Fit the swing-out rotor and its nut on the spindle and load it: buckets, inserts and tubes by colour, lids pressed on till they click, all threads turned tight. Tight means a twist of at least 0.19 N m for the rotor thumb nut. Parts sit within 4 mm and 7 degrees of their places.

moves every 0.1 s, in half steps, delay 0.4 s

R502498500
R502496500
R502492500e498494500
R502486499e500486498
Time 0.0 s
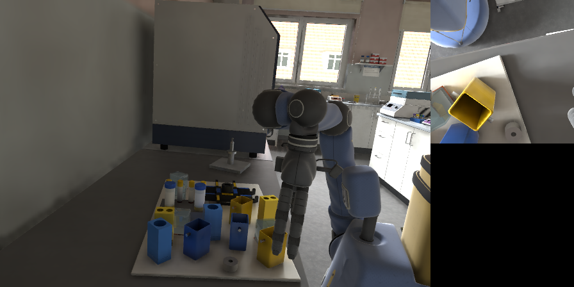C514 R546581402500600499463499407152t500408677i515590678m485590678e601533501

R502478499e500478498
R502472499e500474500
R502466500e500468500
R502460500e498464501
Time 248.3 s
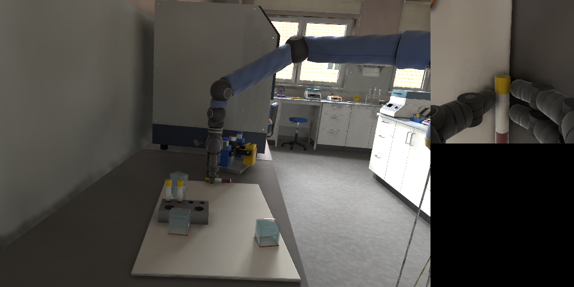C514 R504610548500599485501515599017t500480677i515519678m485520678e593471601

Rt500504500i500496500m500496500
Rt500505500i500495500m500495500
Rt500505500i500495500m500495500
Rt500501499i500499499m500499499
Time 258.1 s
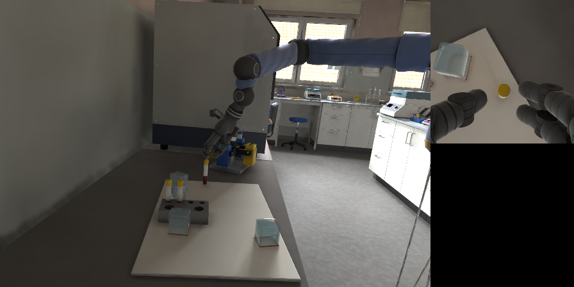C514 R501580537465591521552500585034t500471677i515528678m485528678e593471601

R496496501489502485500t500502500i500498500m500498500
R500496500t500505499i500496499m500496499
Rt500501500i500499500m500499500
R502496499500500500500i500501500m500501500
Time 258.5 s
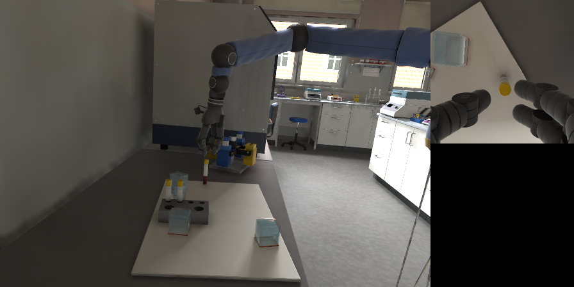C514 R498578538493600505556500583025t500476676i515523678m485523678e588458593

Rt500498501
hold
R502498499500516500500
R502496499500536500500e494492490
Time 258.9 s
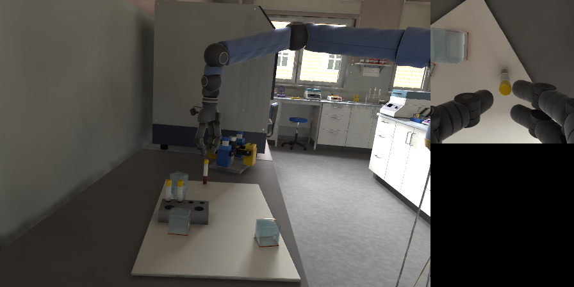C514 R497578538500600500556500583019t500478676i515520678m485521678e586458591

R502496500500560500500
R500494498500576500500e497510497
R502498500500570500500
R502496500500552500500e494494490
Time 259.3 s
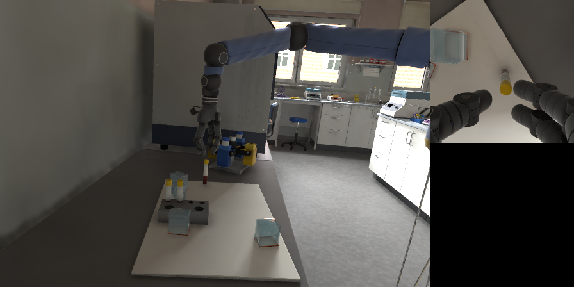C514 R497578538500600499563501578022t500477677i515522678m485522678e586457591

R504498499500530500500
hold
hold
hold
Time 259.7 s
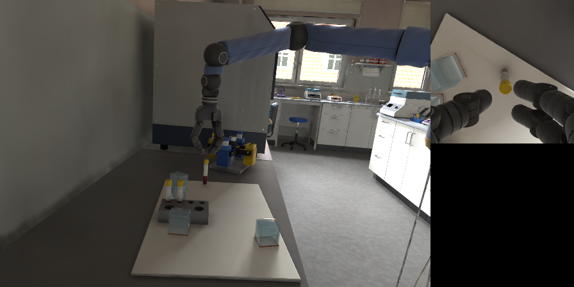C514 R496577538500600500590501543023t500477677i515522678m485522678e586458591

R502520500500500498500
R501542502e487520485
R502550500e487524485
R501540496t500504500i500496500m500496500e490526489
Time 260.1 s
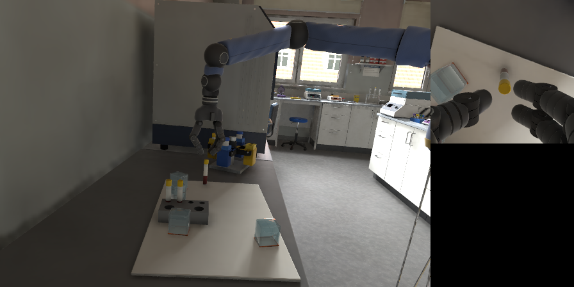C514 R497578538500600500595500530023t500477677i515522678m485522678e586456591

R505526497t500505500e493526494
Rt500505500i500495500m500496500
R502498499t500505500i500495500m500495500
R502500499t500505500i500495500
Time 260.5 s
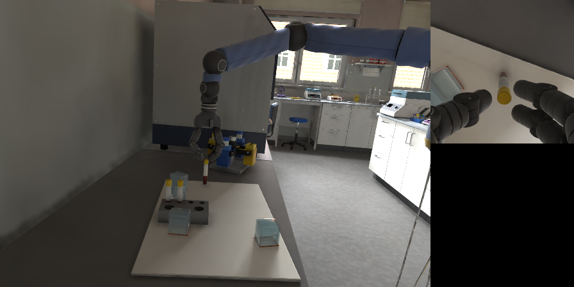C514 R496586539501600500595499530022t500477677i515522678m485522678e584460589

Rt500505500i500495500m500495500
Rt500505500i500495500m500495500
Rt500499500i500495500m500501500
Rt500499500i500494500m500501500
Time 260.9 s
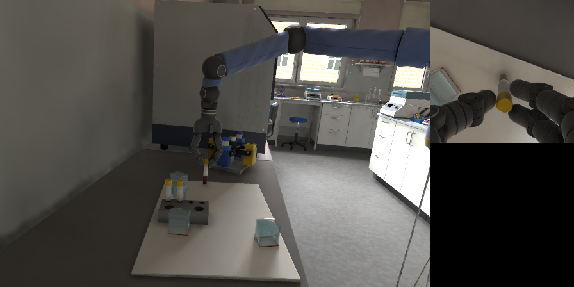C514 R497589539501600500595499530012t500482677i515517678m485518678e584461589

Rt500502499i500497499m500499499
Rt500507498i500497498m500495499
Rt500510496i500495497m500493498
R502498499
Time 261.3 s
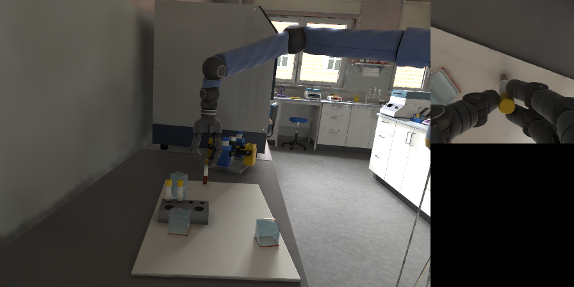C514 R497589539501600500595500530006t500485677i515512679m485515678e584462589

Rt500508497
Ri500494498m500494498
hold
hold
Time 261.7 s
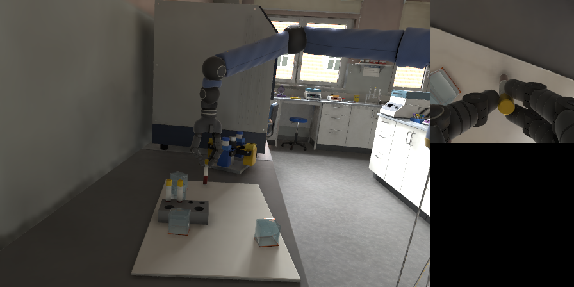C514 R497589539501600500595500530004t500486677i515511678m485514678e584462589

R502470499
R504442499
R506418501
R509408504
R514414510
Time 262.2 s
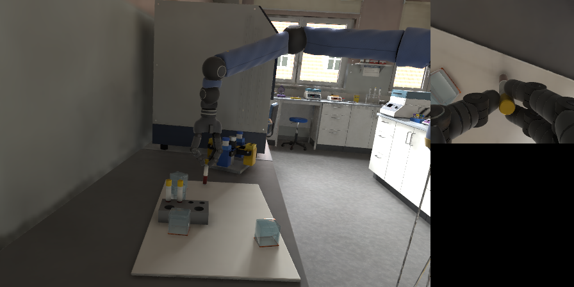C514 R497588539501600500595500530003t500487677i515511678m485514678e585461589

R521430517t500508497i500493497m500492497e517462514
R530442530t500509496e524450518
R538446540t500508497e533448526
R546454548t500507498i500495498m500494498
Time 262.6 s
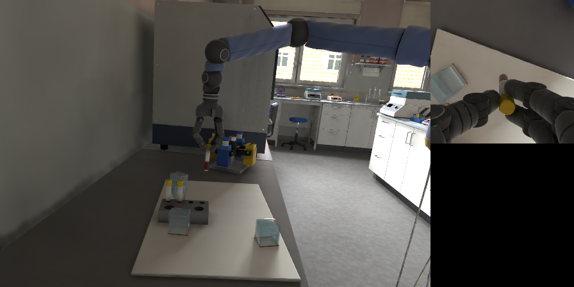C514 R498570540500600500595500530003t500487677i515511678m485514678e588452593

R553462554
R559474562t500508497i500494498m500493498
R566480569500502500500t500509496i500493497m500492497
R572486577t500507497i500495498m500493497
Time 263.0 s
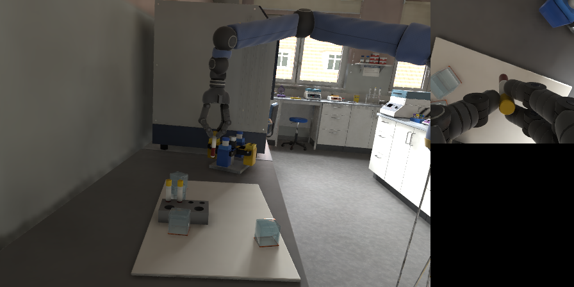C514 R505559549500600500595500530003t500487677i515511678m485514678e597442601

R581490583500502498500
R586494588t500508497i500494498e583512567
R589496593t500509496i500493497m500492497e592518569
R587498591500502500500t500508497i500494498e595526566
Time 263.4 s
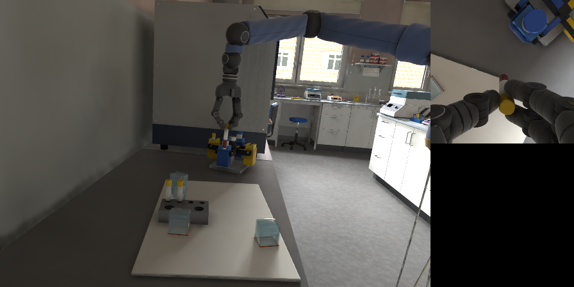C514 R519555564499600499596501530003t500487677i515511678m485514678e612442616

R582500586t500509496i500493497e589526556
R564498567t500508497i500494498
R543496543i500493497
R522498520t500509496m500491497
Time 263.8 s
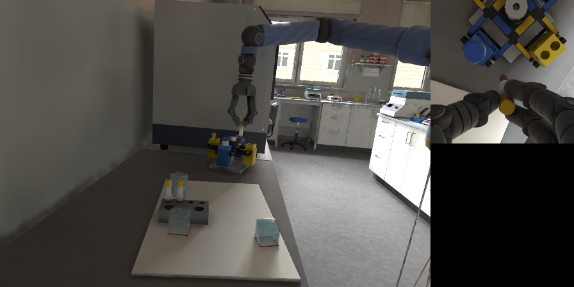C514 R535555582500600499596501529003t500487677i515511678m485514678e627444627

Rt500507497i500495498m500493497
hold
hold
hold
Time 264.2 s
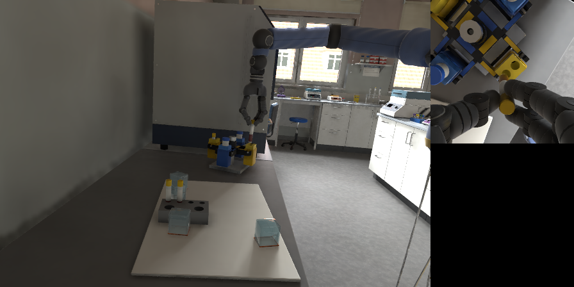C514 R547555595499600499596501528003t500487677i515511678m485514678e644449638

R500500498500502498500
R498504500501502496500
R499506498501500494500
R499508498
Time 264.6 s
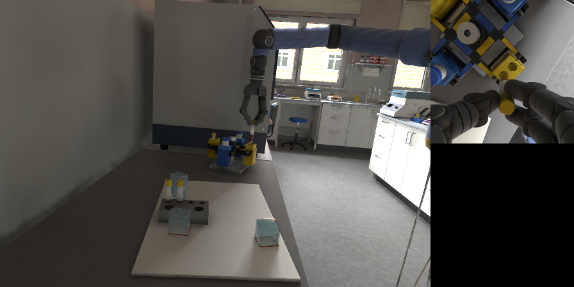C514 R547555595500600499596500528003t500487677i515511678m485514678e645449638

R500508498
R502506499
R503506497
R503506497
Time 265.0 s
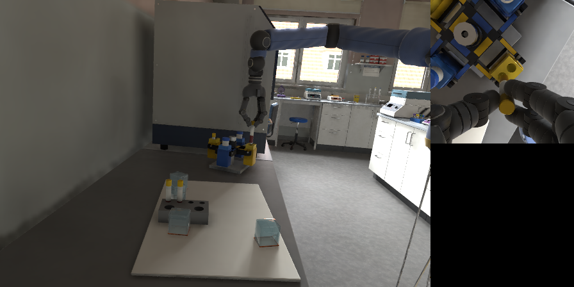C514 R547557595503600500596497528003t500487677i515511678m485514678e641449636

hold
hold
hold
R503522497
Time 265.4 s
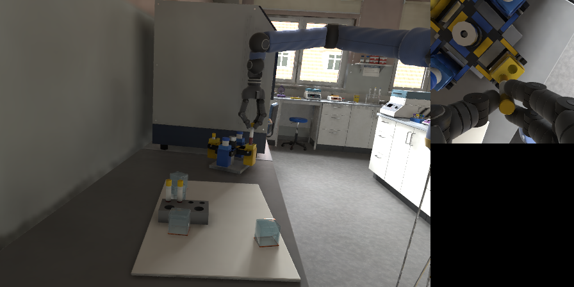C514 R547559595503600500596497528003t500487677i515511678m485514678e641449636

R503550497500498502500
R503568497
R502570499t500508497i500494498m500492497e488518497
R500556498t500509496m500491497e485514494
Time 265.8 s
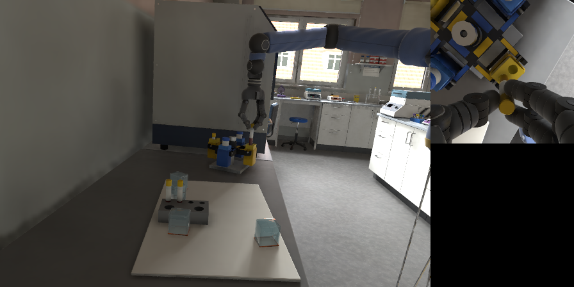C514 R547561595503600500596497528003t500487677i515511678m485514678e641450636

R501538496t500510496
R503518497t500508497m500492497
Rt500506497i500495498m500493497
Rt500507497m500492497
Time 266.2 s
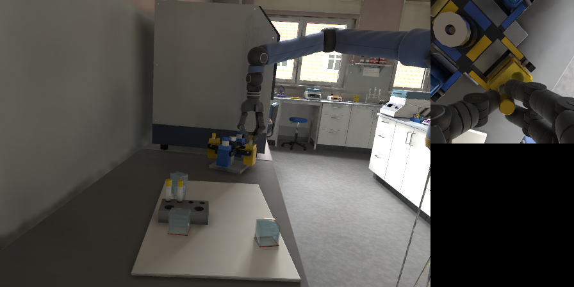C514 R547576595503600500596497529003t500487677i515511678m485513678e638454636

Rt500508497i500494498
Rt500510496m500491496
Rt500507497i500495498m500493497
R504500499t500502499i500498499m500498499
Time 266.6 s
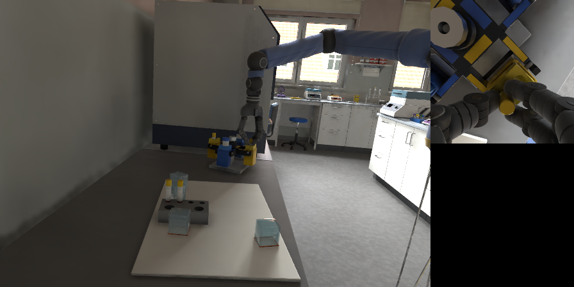C514 R547578595502600500596498529003t500487676i515511678m485513678e638455636

Rt500499500i500501500m500501500
Rt500498500i500502500m500502500
Rt500497500i500504500m500504500
Rt500495500i500505500m500505500
Rt500491501i500510501m500509501
